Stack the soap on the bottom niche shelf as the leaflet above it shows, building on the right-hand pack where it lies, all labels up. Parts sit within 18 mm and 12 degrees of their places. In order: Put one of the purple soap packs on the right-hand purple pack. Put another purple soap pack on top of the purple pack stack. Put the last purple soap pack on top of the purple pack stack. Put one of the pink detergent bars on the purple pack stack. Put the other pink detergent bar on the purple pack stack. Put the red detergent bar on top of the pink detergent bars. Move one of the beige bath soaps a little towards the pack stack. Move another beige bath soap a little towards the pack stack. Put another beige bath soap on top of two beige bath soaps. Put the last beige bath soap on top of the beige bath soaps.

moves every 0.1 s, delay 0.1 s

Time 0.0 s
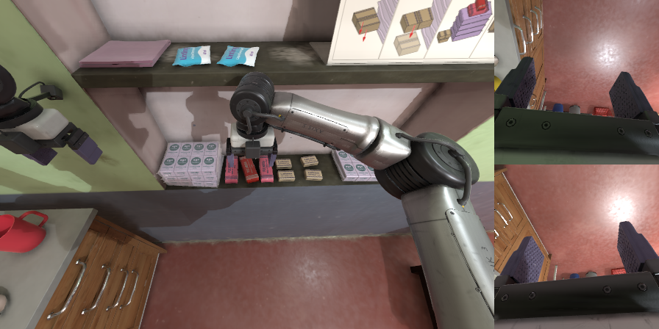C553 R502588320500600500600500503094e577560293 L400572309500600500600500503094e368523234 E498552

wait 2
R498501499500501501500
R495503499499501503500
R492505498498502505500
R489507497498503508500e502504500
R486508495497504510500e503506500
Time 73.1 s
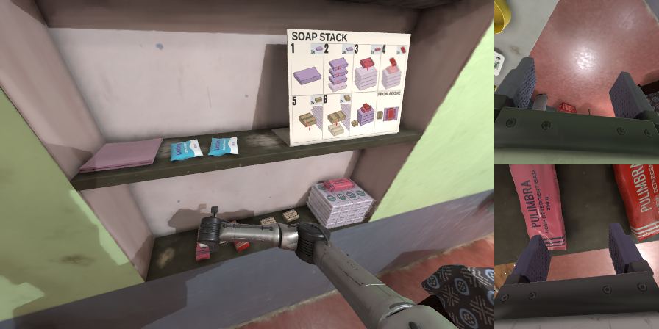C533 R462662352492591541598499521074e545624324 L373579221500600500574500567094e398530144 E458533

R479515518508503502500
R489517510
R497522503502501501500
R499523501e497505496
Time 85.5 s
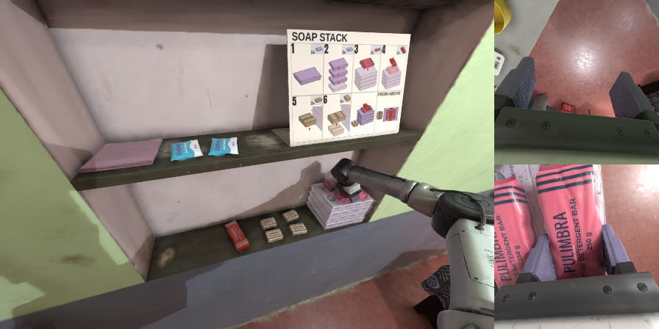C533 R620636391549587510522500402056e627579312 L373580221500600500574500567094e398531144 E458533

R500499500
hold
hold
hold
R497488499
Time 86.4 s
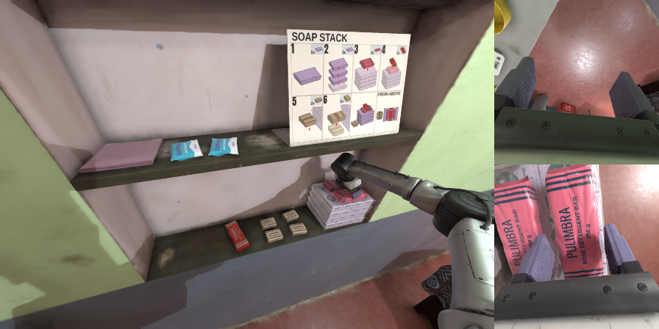C533 R617626390548587512524500403064e628576311 L373580221500600500574500567094e398531144 E458533

R458505487498482501510
R447515483497476501500
R440518480496473502500
R436519479496472502500
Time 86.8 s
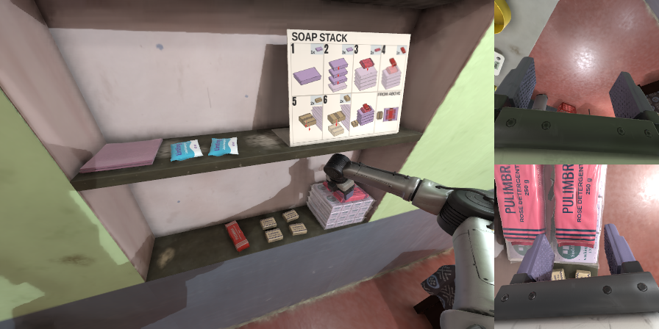C533 R599628385543588522548498413064e628576311 L373580221500600500574500567094e398531144 E458533

R435520479496472502500
R435520479496471502500
R435519479496471502500
R434518478496471502500e482525513
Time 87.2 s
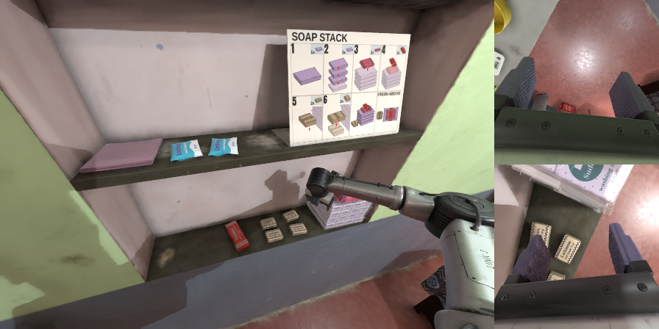C533 R573636376530590532579495439074e624585315 L373580221500600500574500567094e398531144 E458533

R434518478497472502500e477529514
R434518479497472502500e475529514
R436520478496472501500e472532513
R435518478496471502500
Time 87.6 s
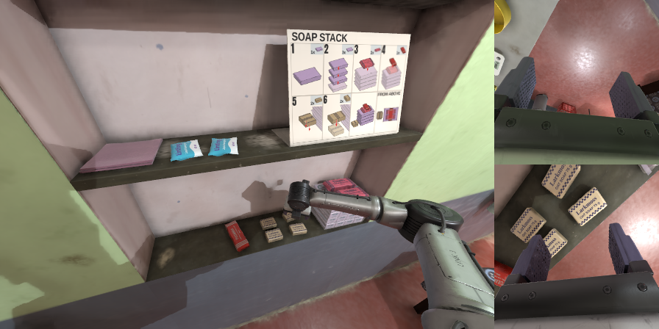C533 R546643367514592536597495475074e613597321 L373580221500600500574500567094e398530144 E458533

R435518477496471502500
R435518477497471502500
R436519477497472502500
R438518478497473502500
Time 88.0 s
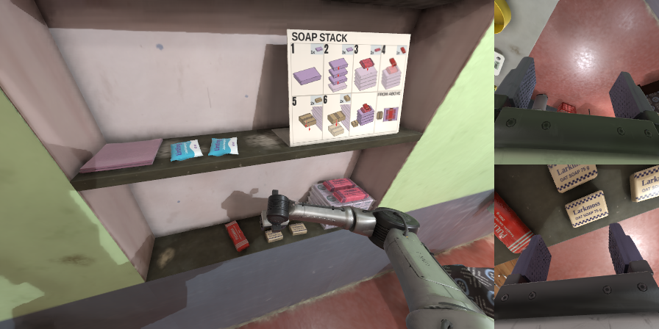C533 R519651358497594534599497517074e598610325 L373580221500600500574500567094e398530144 E458533

R442516479497475501500
R456512484498481501500e469513505
R471508489498487501500
R488504495499494501500
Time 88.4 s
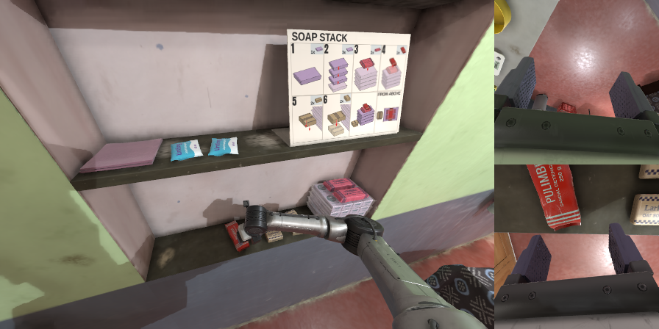C533 R498657350486595528588499547074e585616327 L373579221500600500574500567094e398531144 E458533

hold
hold
hold
R495504509503500502500
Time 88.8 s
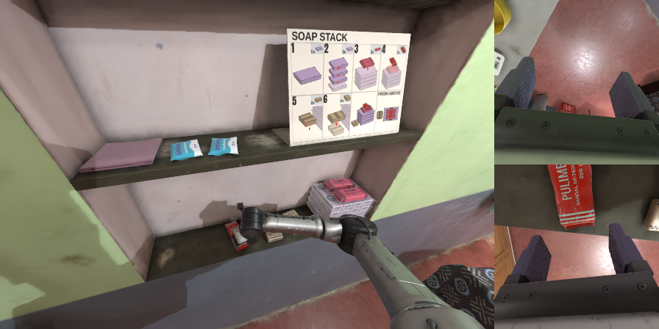C533 R496657349485595527587500550074e584616327 L373579221500600500574500567094e398530144 E458533

R489509519506500503500
R483514530510501505500
R480517536512502507500
R483519530510501506500
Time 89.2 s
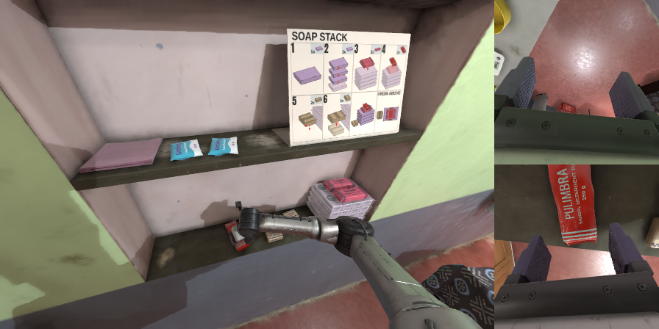C533 R491661358480591536587500549074e580620326 L373579221500600500574500567094e398530144 E458533

R490520518507501504500
R496522508
R499524503
R500521500
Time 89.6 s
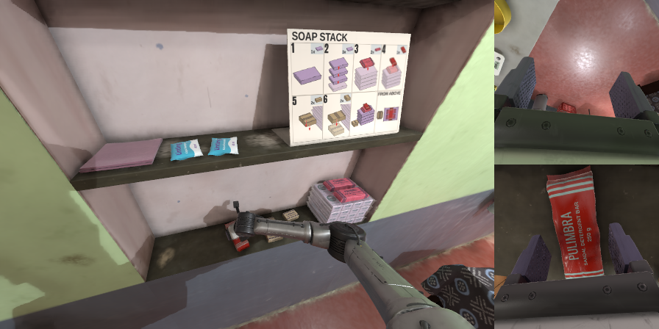C533 R487670365476587544588500548074e577624324 L373579221500600500574500567094e398530144 E458533

R500515500
R500508500
hold
R500500500
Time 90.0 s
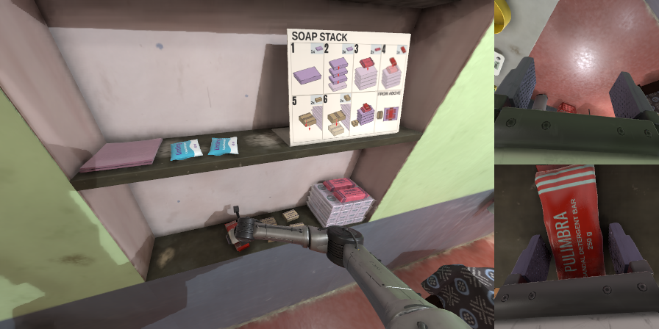C533 R487676365476587544588500548074e577626323 L373579221500600500574500567094e398530144 E458533

R500500500500500500469
hold
hold
hold
hold
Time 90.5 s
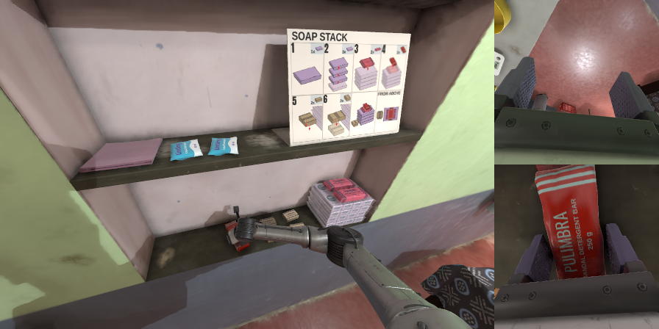C533 R487676365476587544588500548058e577626323 L373579221500600500574500567094e398530144 E458533

hold
hold
hold
R500487500
R501474500
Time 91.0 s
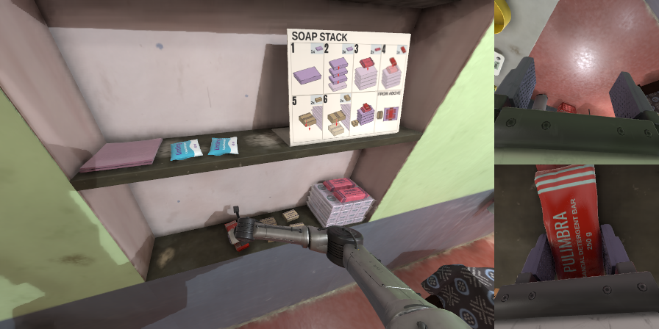C533 R487675365476587544588500548056e577625324 L373579221500600500574500567094e398530144 E458533

R502463502e506483508
R508464503e510481508
R521470506500501500500
R536478510500502500500
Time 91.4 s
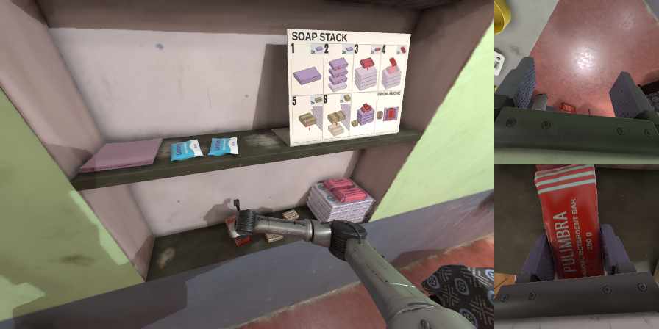C533 R489662366476587544588500548056e581619326 L373579221500600500574500567094e398531144 E458533

R551481514500502500500
R559478517500503500500
R562477518500503500500
R562476518500503500500
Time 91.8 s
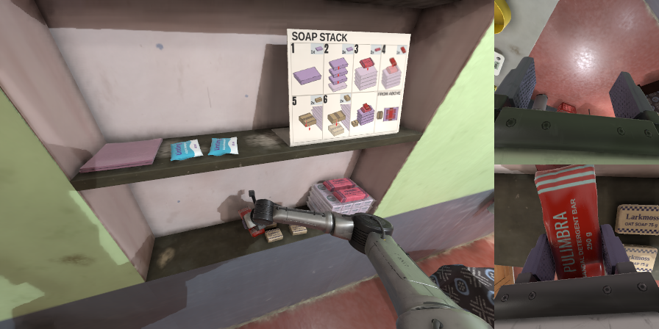C533 R510653371478587545590500544056e601608324 L373579221500600500574500567094e398531144 E458533

R562477517500503500500
R563476517500504500500
R563476518500504500500
R563476518500503500500
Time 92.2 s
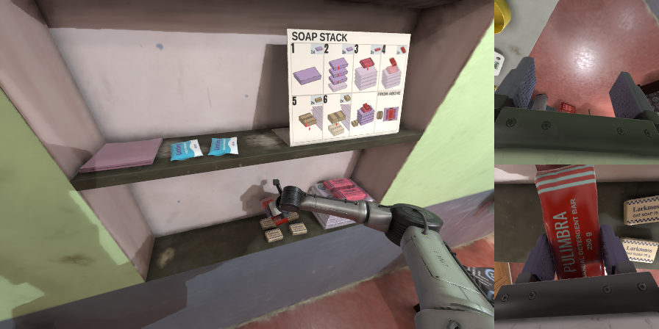C533 R536644378480587545592500540056e619591318 L373579221500600500574500567094e398531144 E458533

R562476518500503500500
R563476518500503500500
R563477517500503499500
R563476517501504499500
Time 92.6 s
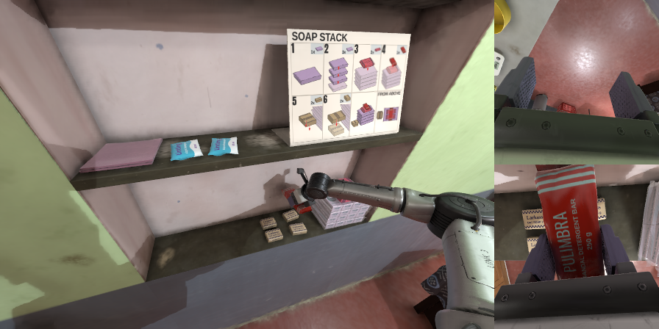C533 R562635386482587546593500536056e630574309 L373579221500600500574500567094e398531144 E458533

R563477517501504500500e516471479
R563478518500504500500e513478481
R564483518500504500500
R564488518500505499500
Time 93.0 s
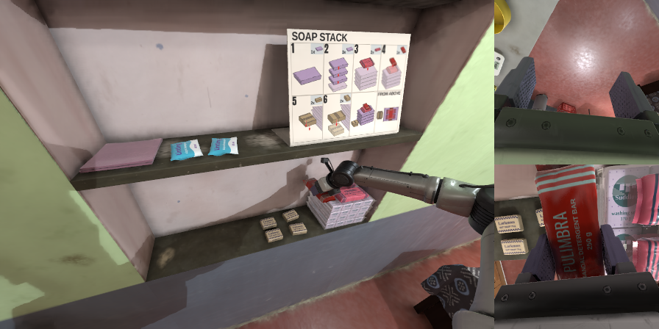C533 R588625393484587547595500532056e635564302 L373579221500600500574500567094e398531144 E458533

R563494517500506500500
R559497516501507500500
R545499512501505500500
R529499508500503499500
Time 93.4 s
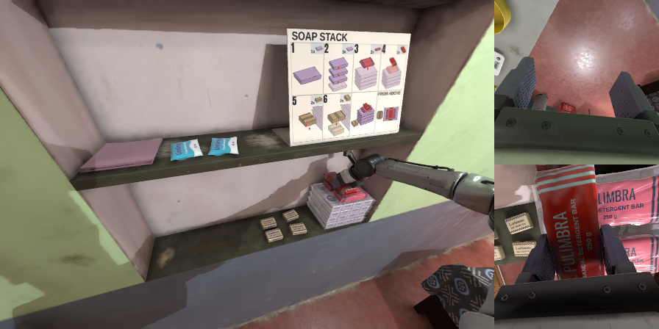C533 R613623399488587549597500524056e636562300 L373579221500600500574500567094e398530144 E458533

R514500504500502499500
hold
hold
hold
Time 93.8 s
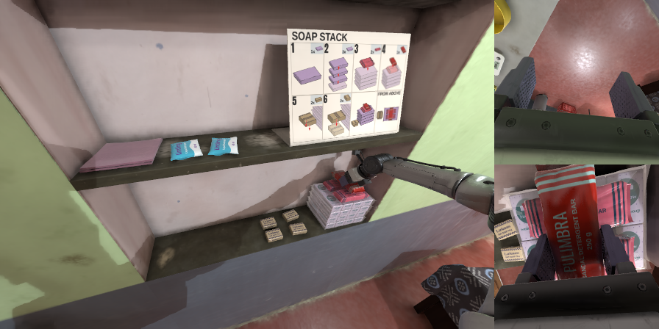C533 R618624401490587549598499522056e636563300 L373579221500600500574500567094e398530144 E458533

R500504500
R500510500
R500511500
R500507500500500500510
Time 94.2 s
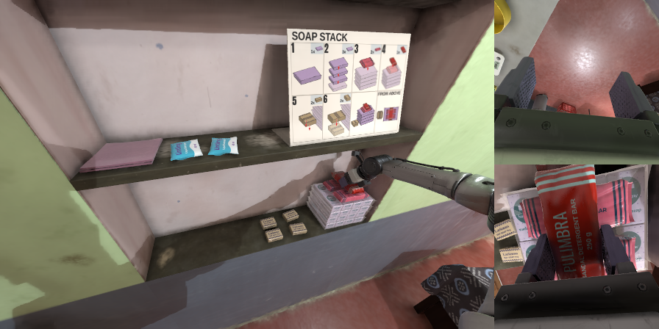C533 R618626401490587549598499522056e636564301 L373579221500600500574500567094e398530144 E458533

R500502500500500500508
hold
hold
hold
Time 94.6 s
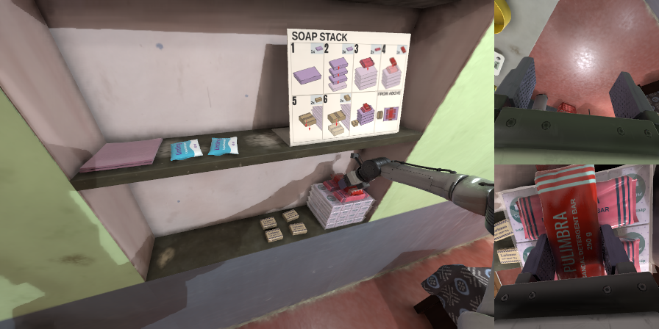C533 R618628401490587549598500522057e636564301 L373579221500600500574500567094e398530144 E458533

R500500500
hold
hold
R502491492
R504481484
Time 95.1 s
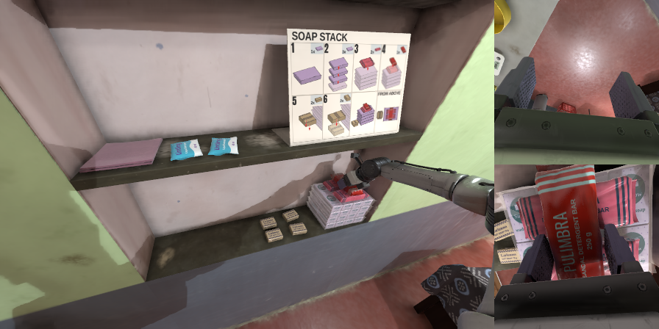C533 R618627400490587549598500522064e636563300 L373579221500600500574500567094e398530144 E458533

R506472476
R505471473
R500480476499500501500
R492493480498500500500
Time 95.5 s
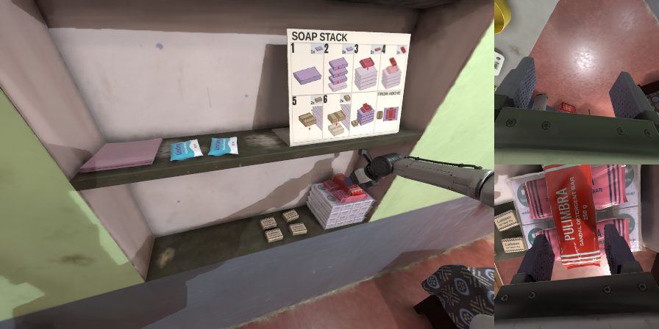C533 R620616391490587549598499521064e640552290 L373579221500600500574500567094e398530144 E458533

R479505476496500500500
R468511466495500499528
R460516458494500499500
R457518456494501499500
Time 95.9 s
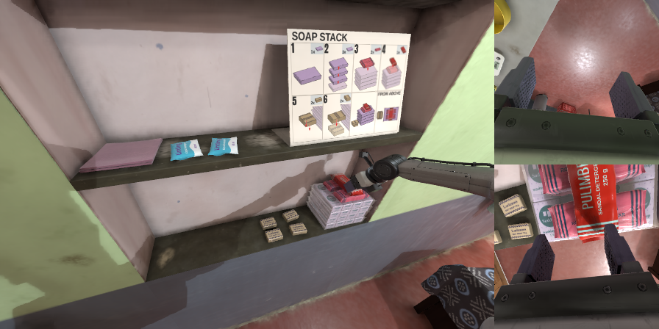C533 R610619379491589544598500521064e640546287 L373579221500600500574500567094e398530144 E458533

R455524462493501499500
R455530472493500499500
R456539485493500499500
R456546496494501499500
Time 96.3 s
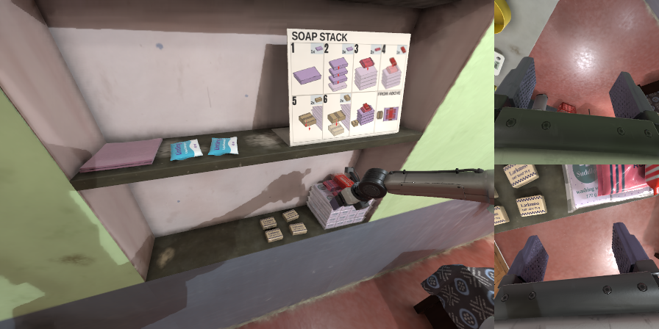C533 R592629365493593536598500520090e636547293 L373579221500600500574500567094e398530144 E458533

R456551502494501499500
R457551504494500499500
R459549503495500499500
R462545503495501499500
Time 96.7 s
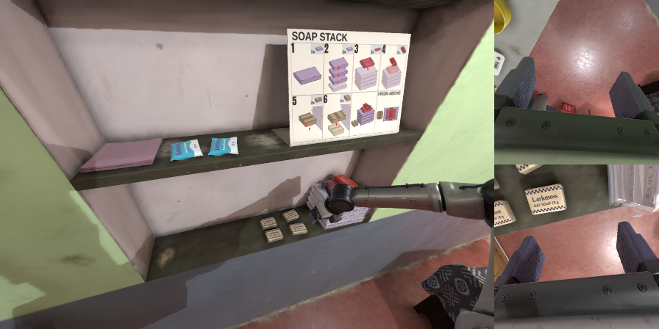C533 R575649366495596528598500520092e631569308 L373579221500600500574500567094e398530144 E458533

R471534502496501499500
R482521502
R492509501
hold
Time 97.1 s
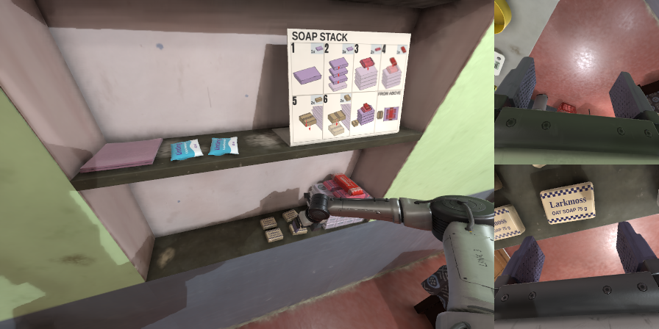C533 R564662367496597524598500519092e626584313 L373579221500600500574500567094e398530144 E458533

hold
hold
R497506508503500501500
R495512516506500501500
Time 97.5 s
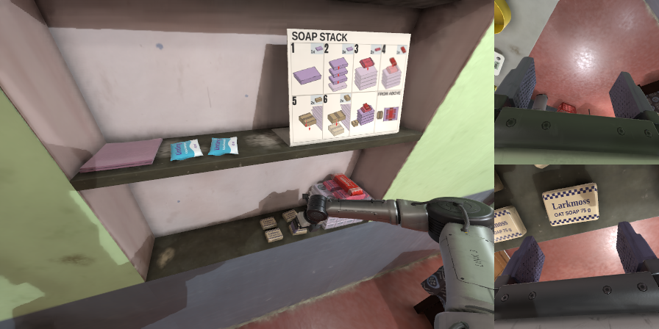C533 R563663368496597525598500519092e626584313 L373579221500600500574500567094e398530144 E458533

R494518518507501502500
R495520516506501501500
R497522509504501501500
R499521503
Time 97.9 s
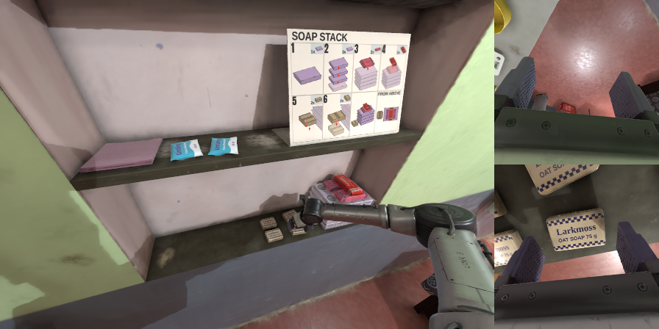C533 R561671374494594533598500517092e623592314 L373579221500600500574500567094e398530144 E458533

R500517500
R500513500
hold
R500502500
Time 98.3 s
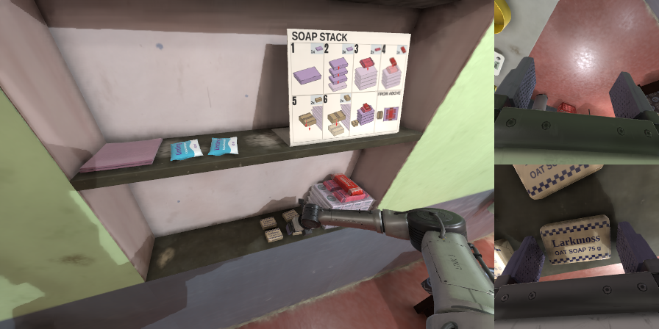C533 R561676374494594533598500517092e622596315 L373579221500600500574500567094e398530144 E458533

hold
R500500500500500500469
hold
hold
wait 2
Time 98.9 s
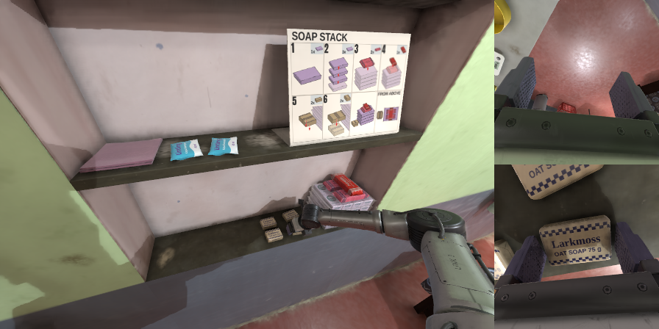C533 R561676374494594534598500517078e622596315 L373579221500600500574500567094e398530144 E458533

hold
hold
hold
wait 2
R501487500
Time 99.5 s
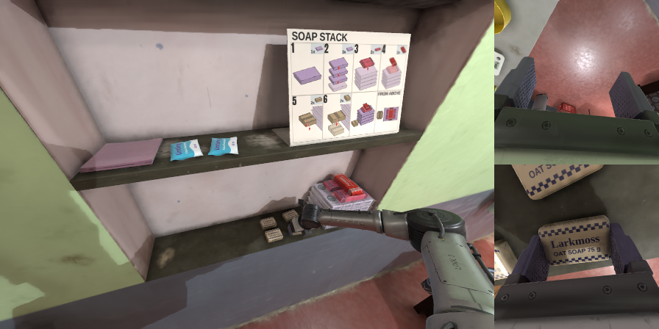C533 R561676374494594534598500517073e622596315 L373579221500600500574500567094e398530144 E458533

R503475502500499500500
R515475513500498500500
R527486522500497500500
R531495525500497500500
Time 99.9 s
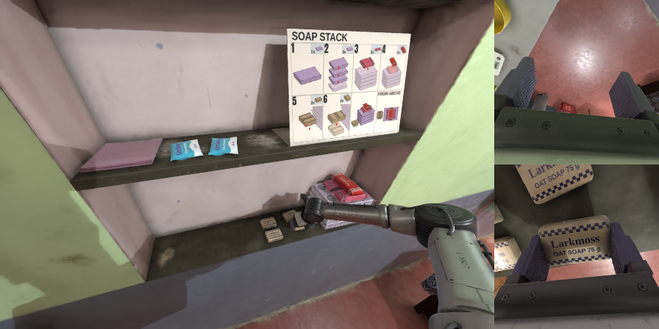C533 R567668379493594533598500520073e624589314 L373579221500600500574500567094e398530144 E458533

R527499521
R516501513
hold
hold
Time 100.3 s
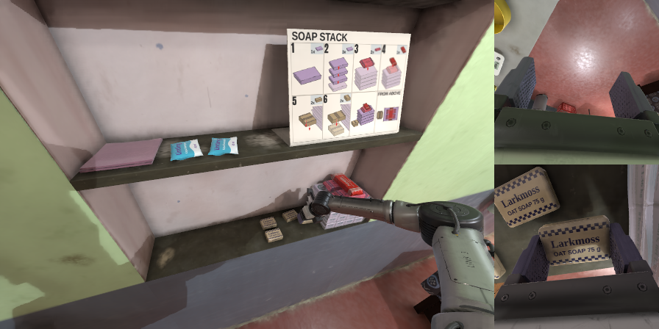C533 R574668384493594533598500521073e625588313 L373579221500600500574500567094e398530144 E458533

hold
R500506500
R500513500500499500500
R500518500
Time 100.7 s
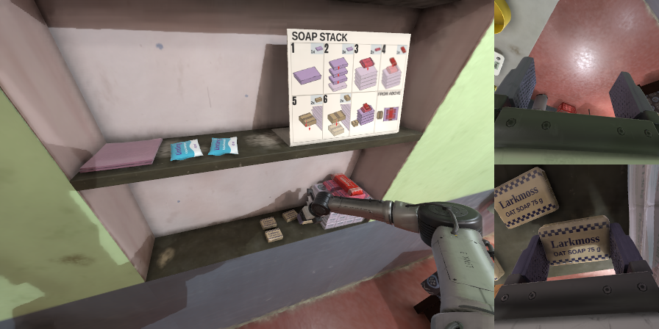C533 R574671384493594533598500522073e624590314 L373579221500600500574500567094e398530144 E458533

R500516500
R500512500
R500507500500500500510
R500503500500500500509
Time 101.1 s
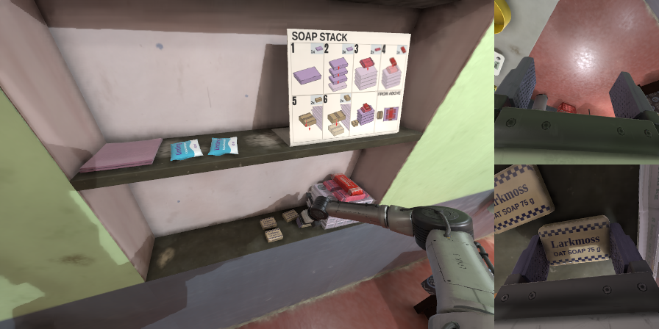C533 R574676384492594533598500522073e623593314 L373579221500600500574500567094e398530144 E458533

hold
R500500500
hold
hold
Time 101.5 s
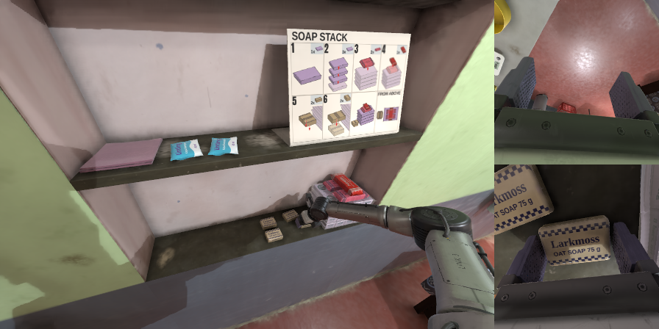C533 R574676384492594533598500522082e623593314 L373579221500600500574500567094e398530144 E458533

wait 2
R500490498
R500480496
R498473496500499500500
R493474498498497499500
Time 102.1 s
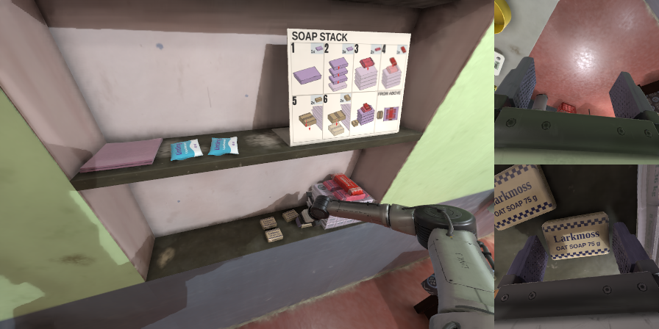C533 R574671383492594533598500522082e625588313 L373579221500600500574500567094e398530144 E458533

R478479504495492498500
R466486511493488498510e481522512
R466491512494488498500
R475494509496490499500
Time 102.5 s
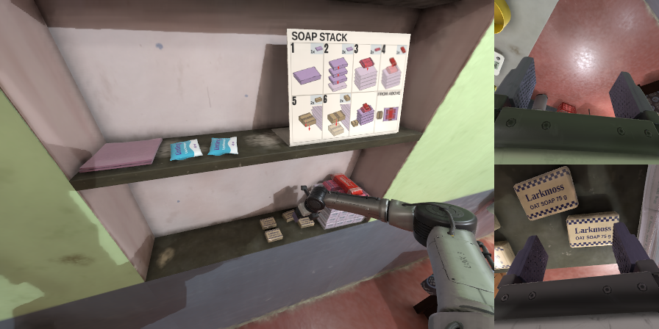C533 R564664386491596526594500534082e619594317 L373580221500600500574500567094e398530144 E458533

R488497504497495499500
hold
R500500501500500500500
R500501500
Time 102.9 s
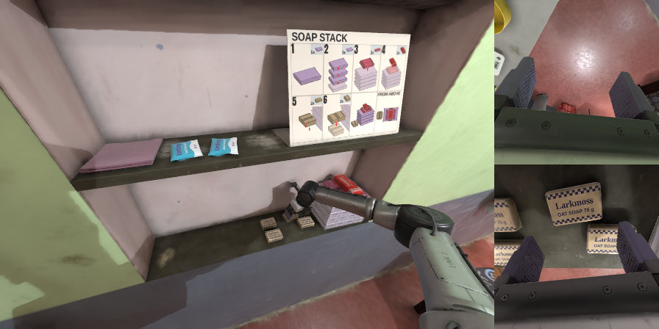C533 R560662387491597522592500540092e617597318 L373580221500600500574500567094e398531144 E458533

hold
hold
hold
R497506507503500501500
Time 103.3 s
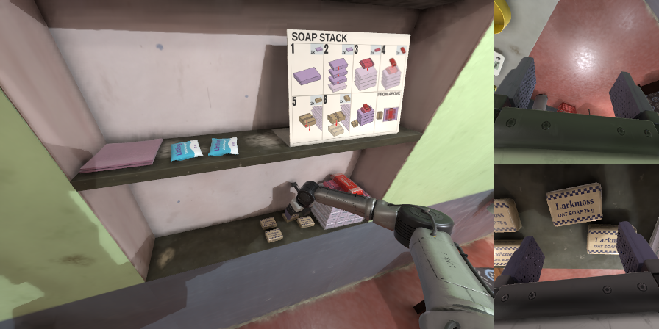C533 R560663387490597522592500540092e617597318 L373580221500600500574500567094e398531144 E458533

R494512515506500502500
R492518517507500503500
R493520515506501503500
R497522508504501502500
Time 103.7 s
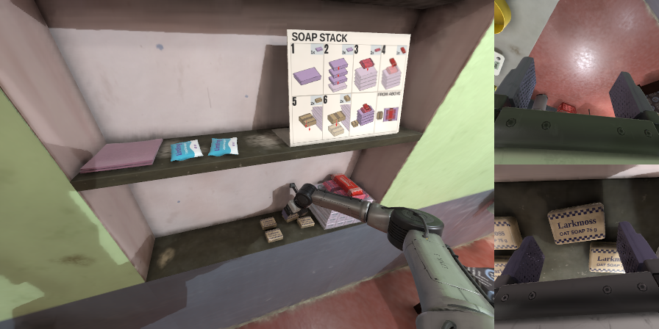C533 R557669393487595530592500540092e613602319 L373580221500600500574500567094e398531144 E458533

R499521503
R500517500
R500512500
R500506500
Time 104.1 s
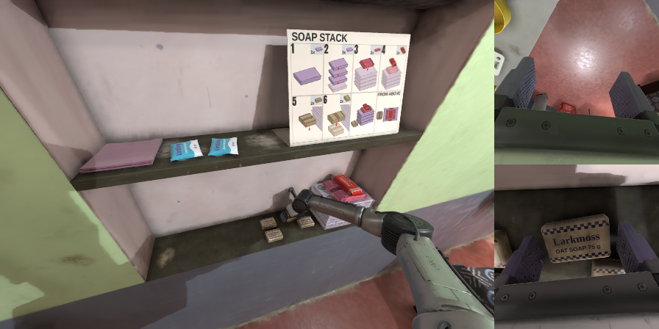C533 R557676394486594531592500539092e611606319 L373580221500600500574500567094e398531144 E458533

hold
hold
R500500500500500500468
hold
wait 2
